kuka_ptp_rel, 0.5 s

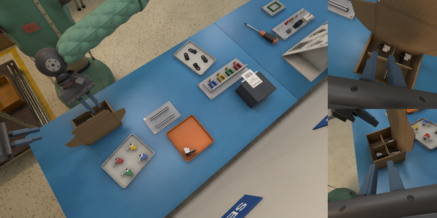R joints 91 65 -76 112 -49 54 -41, 726 -215 1053, 15 85 -50, 99 -17 0, 20. L joints 116 28 -99 113 -104 87 95, 748 -7 1032, 57 10 -81, 17 -99 -1, 20. Torso joints 481. Base. Camera 1102 27 1692, -27 24 -93, 61 79 3

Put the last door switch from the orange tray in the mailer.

R: PTP_REL {A1 -0.05, A2 0.05, A3 0.04, A4 -0.09, A5 0.12, A6 0.06, A7 -0.14}
L: PTP_REL {A1 2.71, A2 5.03, A3 -4.17, A4 -2.36, A5 -3.22, A6 7.51, A7 8.14}
